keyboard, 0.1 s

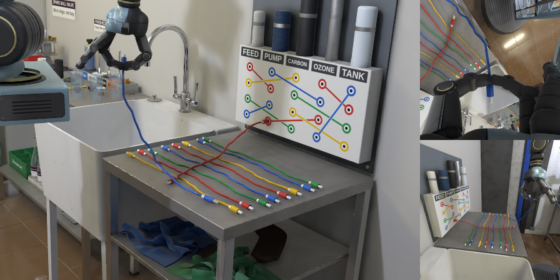R -231 281 1517, -11 99 13, -99 -11 -4, 0, tips 0 -13 158, 30 113 166, 0 9 160, -30 113 166. Base. Camera 1436, 1 30 95, 100 -5 0

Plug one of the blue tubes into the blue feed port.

> r2 thumb 0 1 -1 index 0 -1 0 middle 0 -1 -1 ring 0 -1 0
